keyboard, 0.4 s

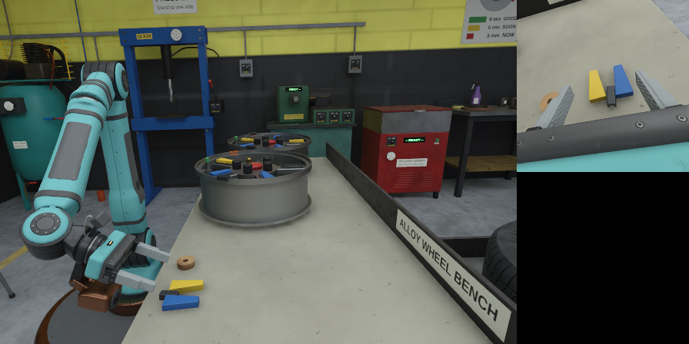R -224 369 550, 91 42 1, 1 0 -100, 89. Base. Camera 435, -1 28 96, 100 3 0

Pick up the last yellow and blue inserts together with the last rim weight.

> a6 f15 s3 e1 l12
